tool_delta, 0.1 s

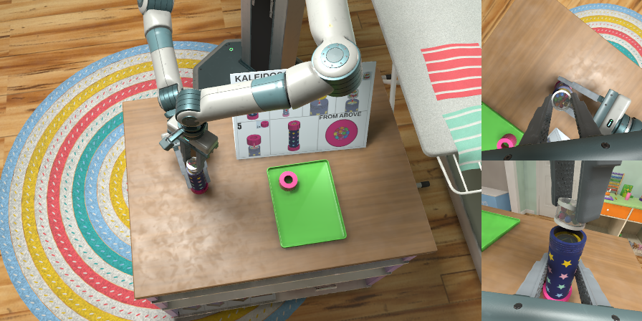R -138 1320 508, 29 42 -86, -95 0 -32, 46. L -142 1205 521, -8 99 -10, -82 -1 57, 36. Base. Camera 1395, -1 92 40, 100 1 0

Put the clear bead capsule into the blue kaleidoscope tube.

R499500500500500500490 L497501506500500500464 B500500500
